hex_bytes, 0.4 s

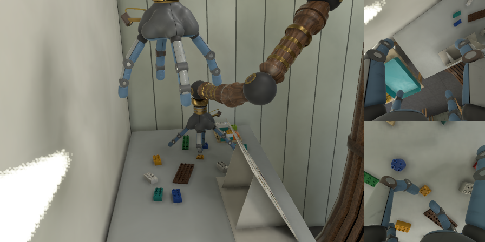R 58 724 1482, 0 100 0, -16 0 -99, 42, tips 0 -31 162, 146 0 157, 0 31 162, -146 0 158. L -34 218 782, 0 100 0, -29 0 96, 195, tips 0 110 179, 110 0 179, 0 -110 179, -110 0 179. Camera 769, -2 37 93, 100 5 0

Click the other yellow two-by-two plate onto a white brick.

7CF840860800800800C8C8008008008008008008008008008008008007FB7FF7FD800800800000800800800800800800800800800800800800
